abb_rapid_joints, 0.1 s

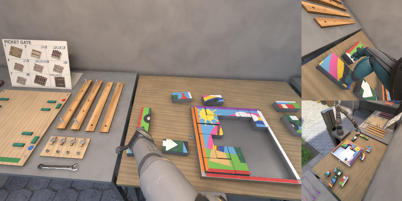R joints -133 23 -88 137 -13 15 58, 341 232 78, 1 0 -100, 100 9 1, 69, tips 13 -2 104, 18 80 105, 3 80 105. Torso joints 496. Base. Camera 19 165 670, 70 5 -71, 7 -100 0
MoveAbsJ [-132.9,22.7,-87.5,137.0,-12.8,14.7,57.9], vmax, fine, tool0;
g_MoveTo 69.3;
Set_thumb [12.5,-1.6,104.5];
Set_index [17.7,80.2,105.3];
Set_middle [3.1,80.4,105.4];
Set_torso [495.6];
Set_base [0.0,0.0,0.0];

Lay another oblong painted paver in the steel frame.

MoveAbsJ [-130.6,24.7,-83.0,137.2,-11.4,14.0,60.1], vmax, fine, tool0;
g_MoveTo 69.7;
Set_thumb [12.6,-1.9,104.5];
Set_index [17.7,80.4,105.3];
Set_middle [3.1,80.6,105.4];
